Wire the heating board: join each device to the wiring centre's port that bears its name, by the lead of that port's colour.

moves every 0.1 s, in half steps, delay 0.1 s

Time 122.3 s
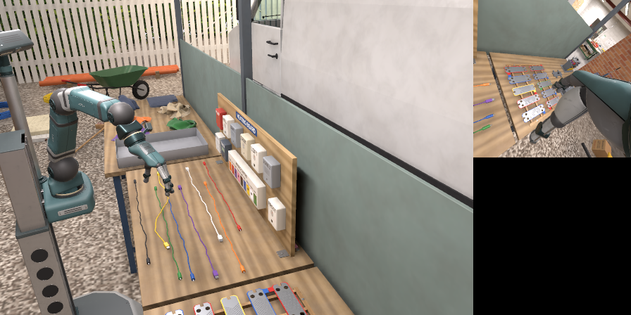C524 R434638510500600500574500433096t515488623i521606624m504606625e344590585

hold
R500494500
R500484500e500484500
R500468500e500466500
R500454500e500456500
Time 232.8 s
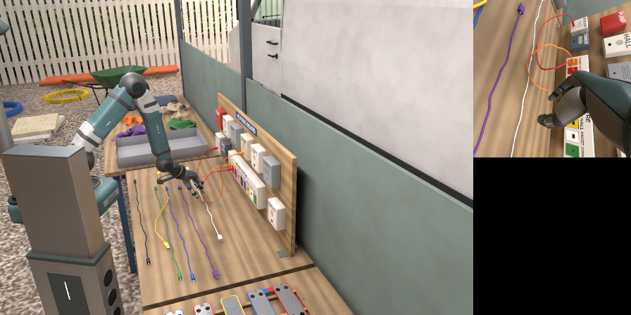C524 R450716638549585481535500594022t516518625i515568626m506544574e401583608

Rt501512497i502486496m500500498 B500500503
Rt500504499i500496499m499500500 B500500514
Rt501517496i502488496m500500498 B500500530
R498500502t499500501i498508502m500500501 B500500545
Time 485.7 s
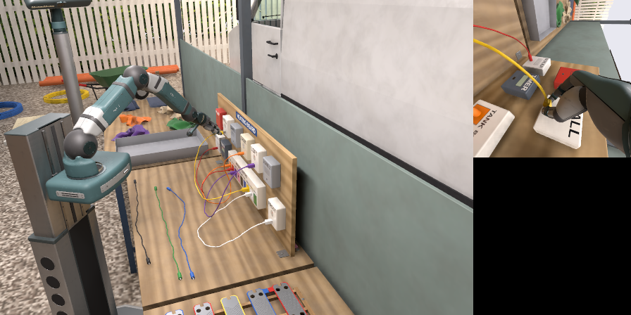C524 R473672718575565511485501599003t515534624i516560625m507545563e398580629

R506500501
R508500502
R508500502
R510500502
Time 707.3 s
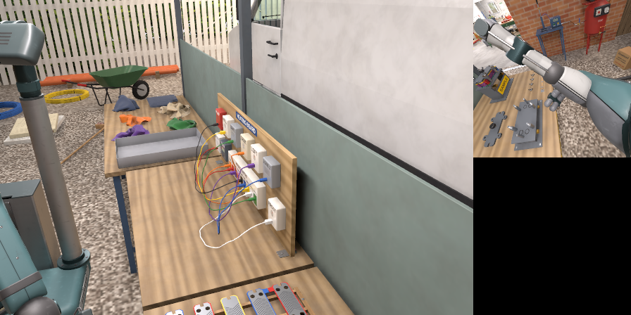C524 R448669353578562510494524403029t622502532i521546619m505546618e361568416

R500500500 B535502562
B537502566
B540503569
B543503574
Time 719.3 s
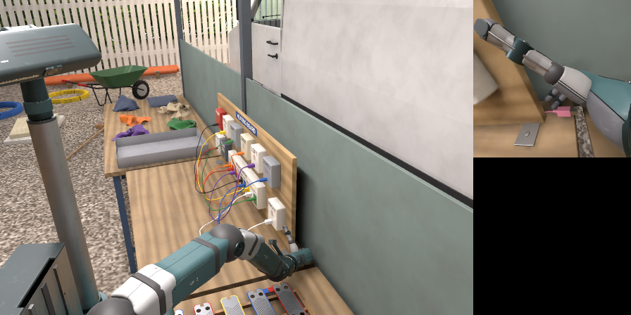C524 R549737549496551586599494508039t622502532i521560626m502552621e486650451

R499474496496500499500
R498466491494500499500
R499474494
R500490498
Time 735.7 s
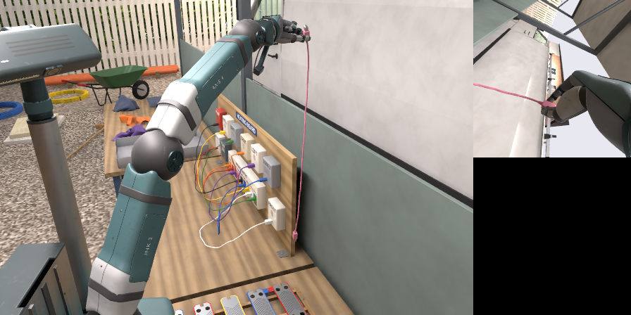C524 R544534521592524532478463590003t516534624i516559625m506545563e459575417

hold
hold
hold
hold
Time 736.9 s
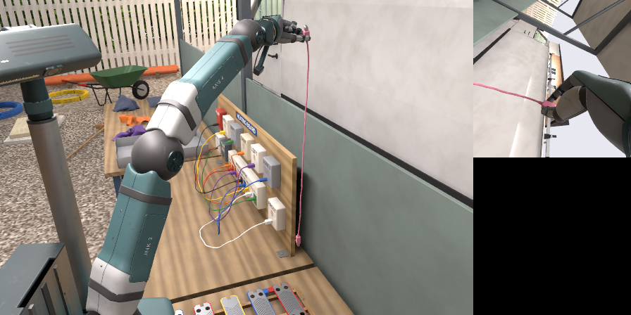C524 R544534521592524532478463590003t516534624i516559625m506545563e459575417

hold
hold
hold
hold
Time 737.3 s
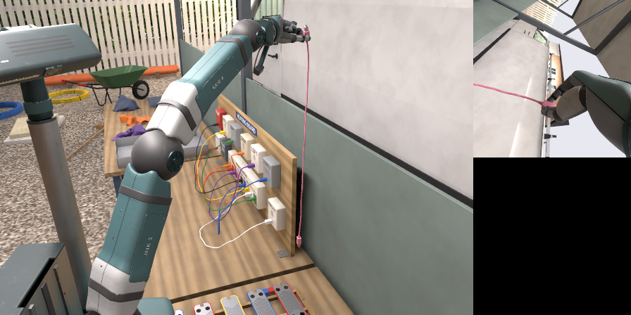C524 R544534521592524532478463590003t516534624i516559625m506545563e459575417

hold
hold
hold
hold
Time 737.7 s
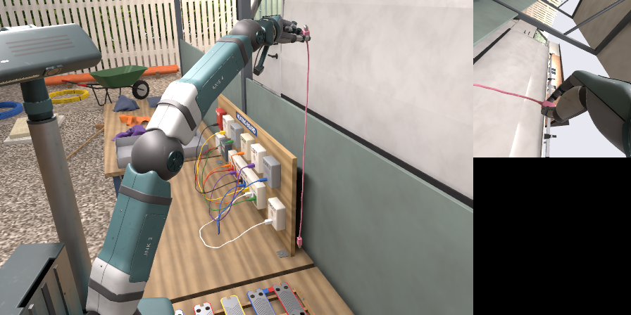C524 R544534521592524532478463590003t516534624i516559625m506545563e459575417

hold
hold
hold
R498500500
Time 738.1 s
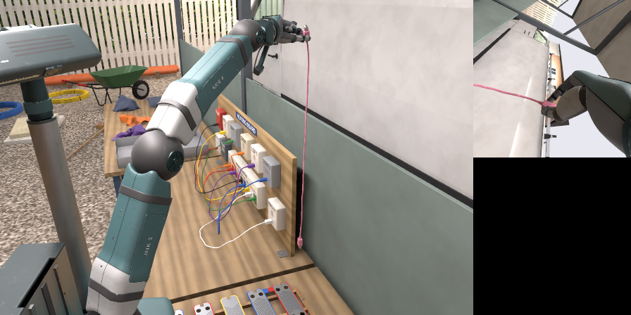C524 R545534521592524532478463590003t516534624i516559625m506545563e459575417

R489498496500498500500
R477498493
R461496490500496500500
R450494487498494502500
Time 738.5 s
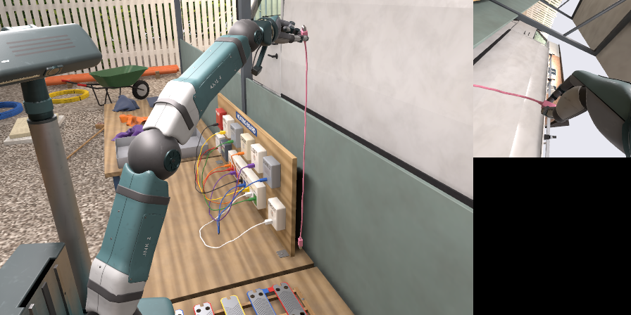C524 R542534521591524533477463590003t516534624i516559625m506545563e457573415

R435494486498492502500
R421494485498490502500t500512496i502487495
R411494485497488503500t500507498i502491497
R402494487495486503500t500509497i502489496
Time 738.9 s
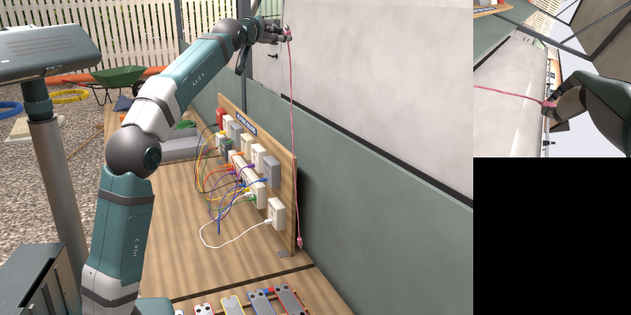C524 R527533518589525538472464589003t516533624i516559625m506545563e447567404

R402494489495484503500t501512497i502488496
R400494491495484503500t501514496i502486495
R399492493495484503500t501516495i502485494
R399492495495482503500t502517494i503483493
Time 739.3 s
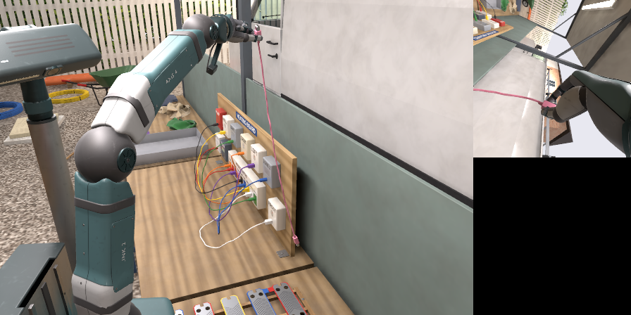C524 R506532516584528547463466586004t516533624i516559625m506545563e439565395

R400494499493482503500t502518494i503482493
R399494505493480503500
R400492509493480503500
R401494512493480503500
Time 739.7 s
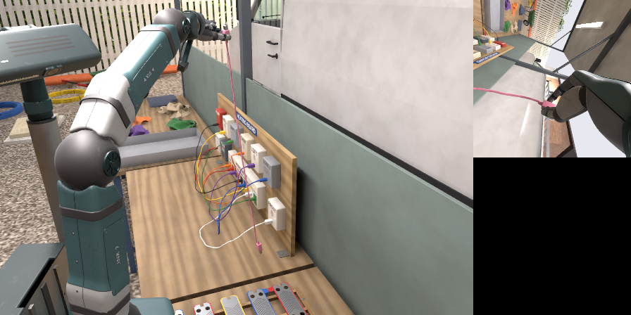C524 R485530516576531556452469582003t516533624i516558625m506545563e436564390

R405494514493480503500
R419494513495484503500
R453496510498490502500
hold
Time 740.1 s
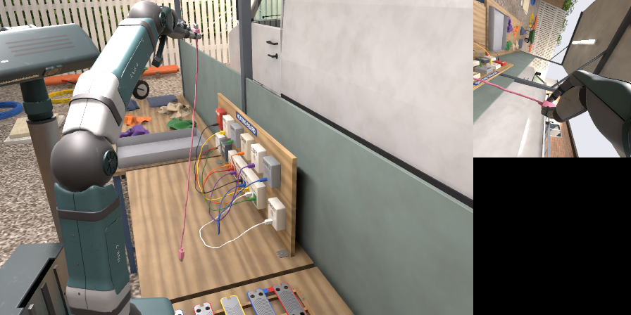C524 R469529518569535564443472577003t516533624i516558625m506545563e436564390

Rt502512496i502487495
R498500500t501508498i501492497
hold
hold
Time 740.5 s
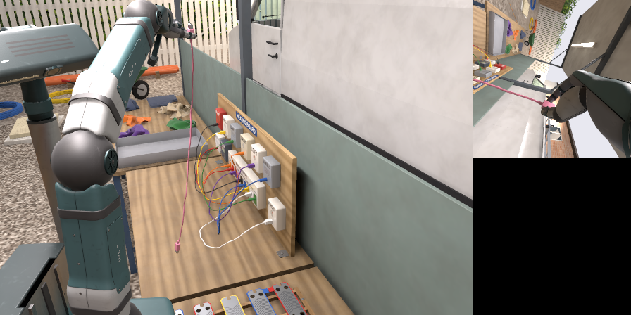C524 R467529519568535565442472576004t516533624i516558625m506545563e435564391

hold
hold
hold
hold
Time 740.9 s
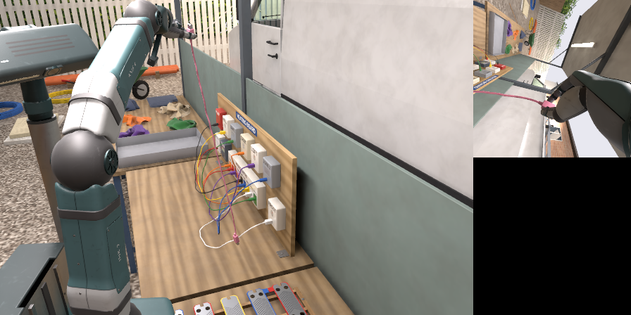C524 R466529519568535565442472576004t516532625i516559625m506545563e435564390

hold
hold
hold
B499500498
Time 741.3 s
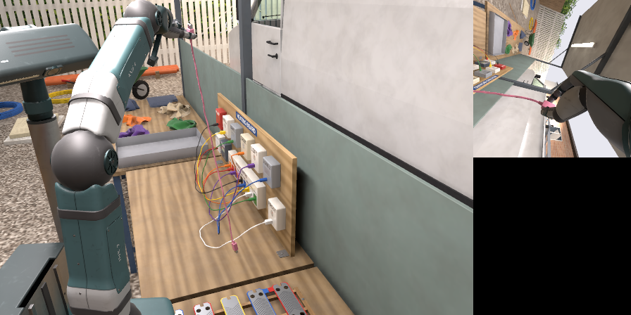C524 R466529519568535565442472576004t516532625i516559625m506545563e435564390

B496500494
B492500489
B488500483
B484500477
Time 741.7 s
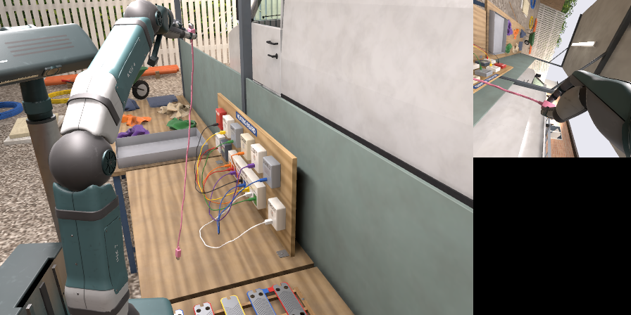C524 R467529518569535564443472577004t516532625i516559625m506545563e434564390

R500500498 B481501471
B477501466
R500498498 B473501461
B469501457
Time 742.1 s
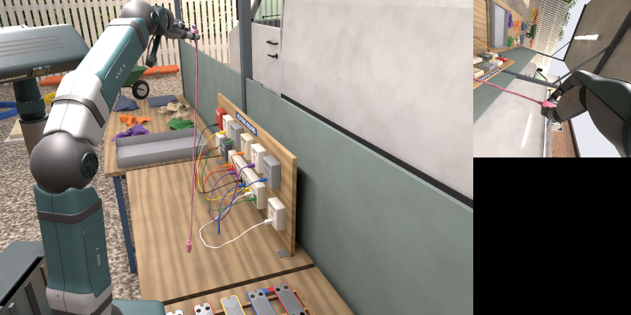C524 R470529514574535558449472582004t516532625i516559625m506545563e427564389

B466502451
B463502446
R502500498 B460502443
B457502439
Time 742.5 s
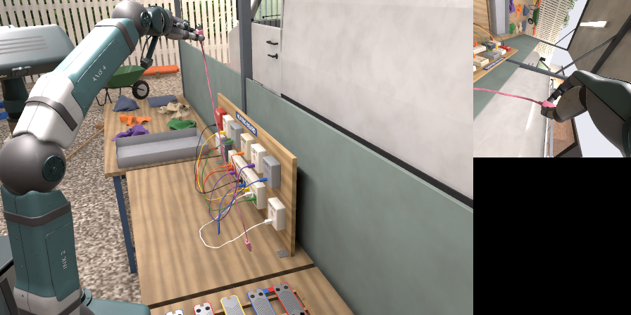C524 R474529506581535547462472588004t516532625i516559625m506545563e413564389

B455503434
B452503430
B450504428
B447504425
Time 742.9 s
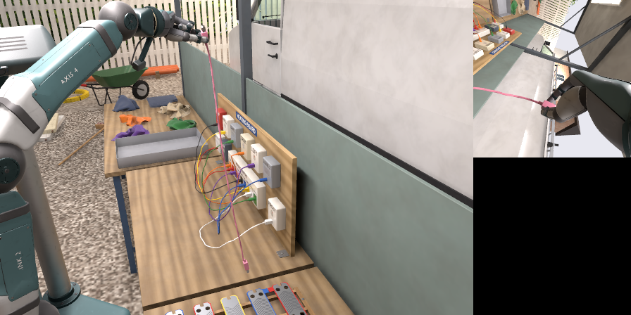C524 R478529493589535528482472594004t516532625i516559625m506545563e390564392

B445504422
B444504420
B443505417
R502500498 B441505415
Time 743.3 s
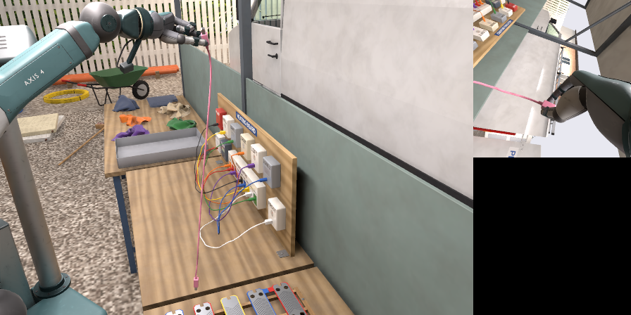C524 R479529480593535509501472596004t516532625i516559625m506545563e375564399

B440505415
B440505414
R500500500500500500500 B440506413
B439506413
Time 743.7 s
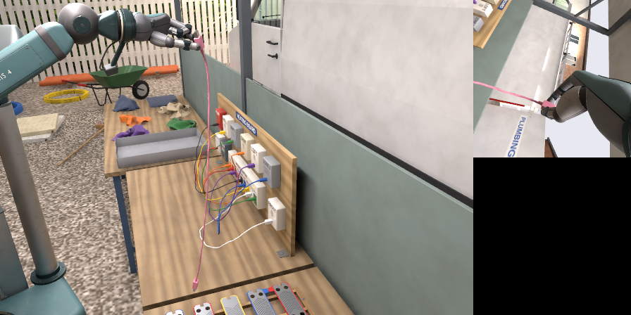C524 R475529463592535482529472591004t516532625i516559625m506545563e350564416

B439506415
B440505416
B441505416
B442505416
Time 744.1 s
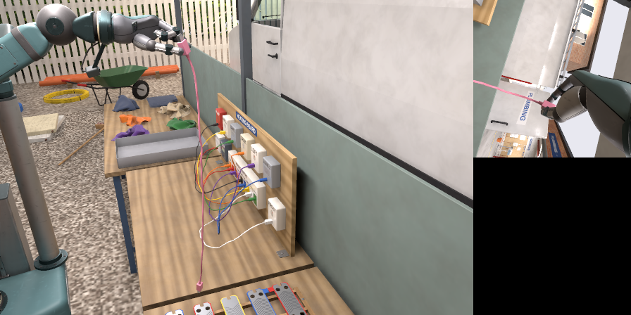C524 R469529450585535461549472583004t516532625i516559625m506545563e339564431

B442505417
B444505420
B445505423
B448505426
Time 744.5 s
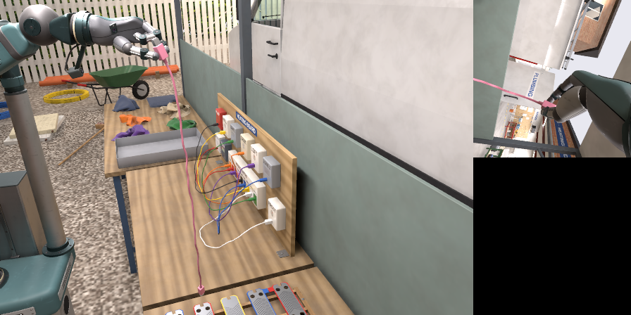C524 R460529438573535441568472568004t516532625i516559625m506545563e328564452

B450504430
B452504434
B454504438
R502500500 B457504441
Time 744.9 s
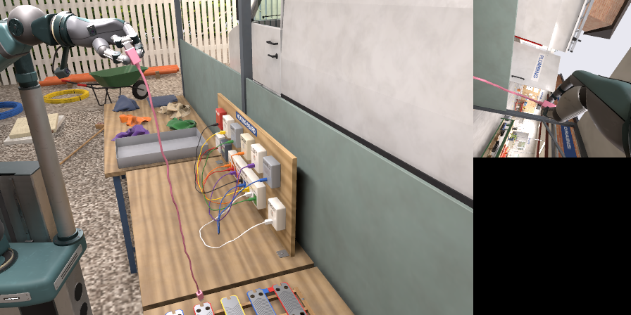C524 R449529430558535427581472551004t516532625i516559625m506545563e324564472

B460503447
B463503453
B467502458
B470502463
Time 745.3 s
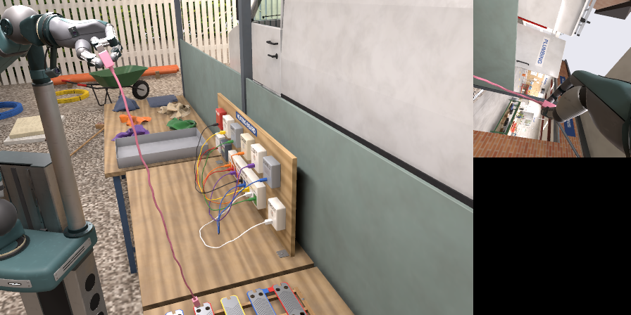C524 R438529424542535416590472534004t516532625i516559625m506545563e324564492

B473502468
Rt501509497i501493498 B477501473
R500500502 B481501480
B484501483
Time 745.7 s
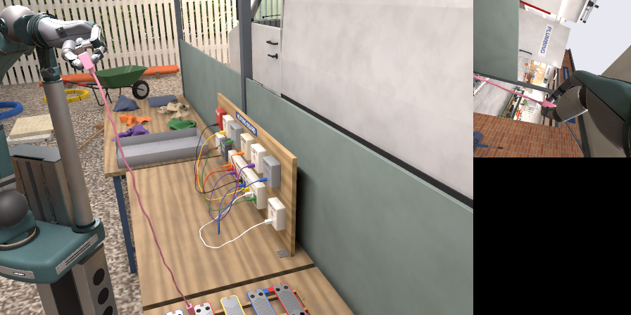C524 R432529423533535412593472524004t516533624i516559625m506545563e326564502

R500500500 B488501486
B492501491
B496501495
B499501499
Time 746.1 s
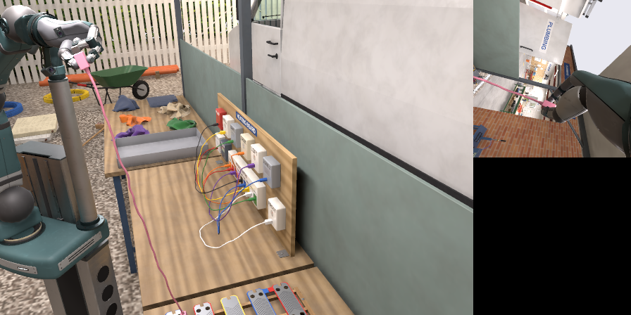C524 R430529423530535411594472521004t516533624i516559625m506545563e326564505

R498500498500500500500 B500501504
B500501511
B500501519
B501501526
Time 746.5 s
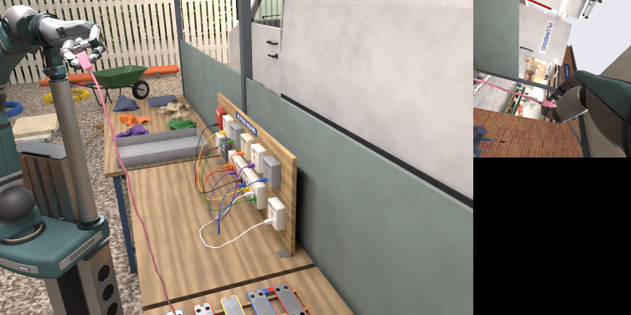C524 R432530425531535412593472522004t516533624i516559625m506545563e327564506

R500498502 B500501533
B500501539
R502500502 B500501547
R502500502 B500501553
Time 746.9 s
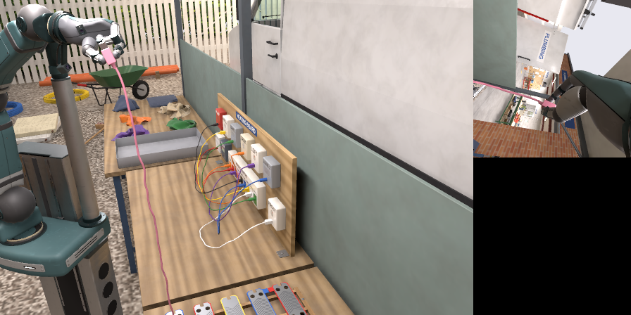C524 R440529435540535415591472531004t516533624i516559625m506545563e329564506

R500500500 B499501558
B499501563
B499501568
B499501572
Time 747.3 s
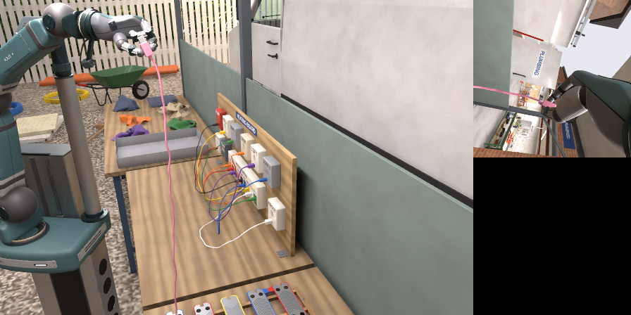C524 R455529459555535425583472548004t516533624i516559625m506545563e332564506

R500500500 B499501576
B499501579
B499501582
R500498502500500500500 B498501584
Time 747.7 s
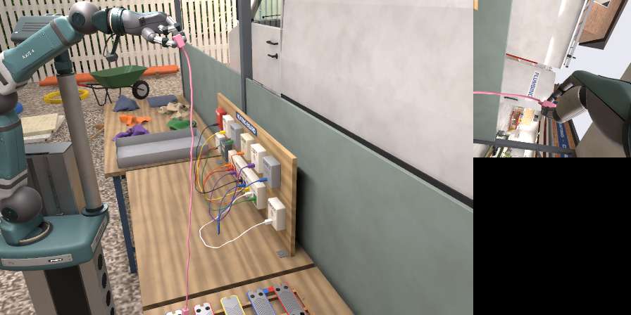C524 R466529485569535437572472563004t516533624i516559625m506545563e335564507

B498501585
B498501587
B499501588
B499501587
